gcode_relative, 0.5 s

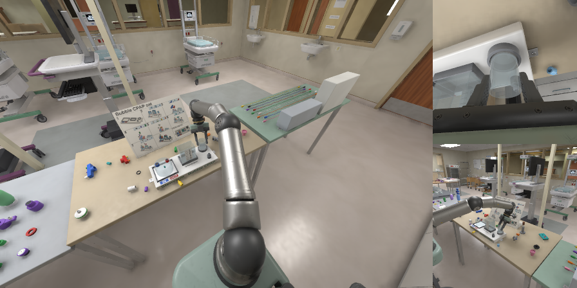R 605 -160 87, -47 13 -87, -25 -97 -1, 47. Base. Camera 2 107 705, 61 -38 -69, -52 -85 0

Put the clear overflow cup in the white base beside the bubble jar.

G91 G1 X-0.1 Y-0.1 Z-12.3 A0.0 B0.0 C0.0 S42.5
